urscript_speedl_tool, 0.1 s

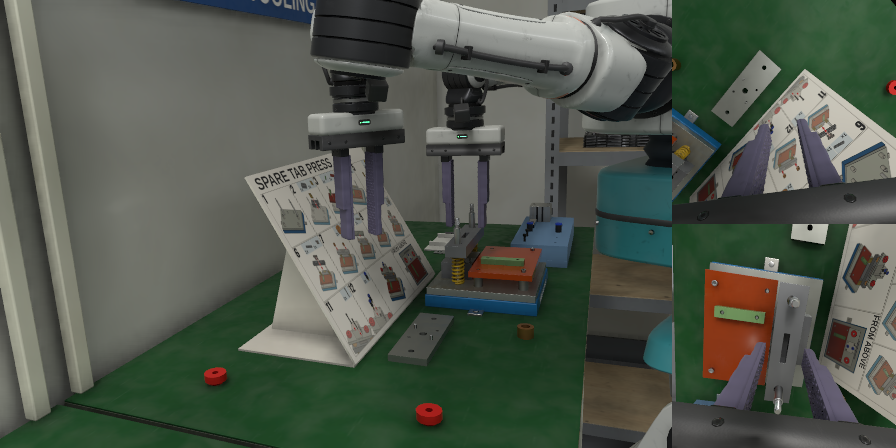R 221 237 1039, 0 100 0, -91 0 41, 46. L 25 192 828, 0 100 0, -90 0 -44, 33. Base. Camera 370, -1 22 98, 100 6 0

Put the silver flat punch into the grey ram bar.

speedl(in_tool([-0.096, -0.026, -0.104, 0.00, 0.00, 0.00]), a=5) # right
rq_move(190) # right
speedl(in_tool([0.000, 0.000, 0.000, 0.00, 0.00, 0.00]), a=5) # left
rq_move(189) # left
set_base([0.000, 0.000, 0.00])
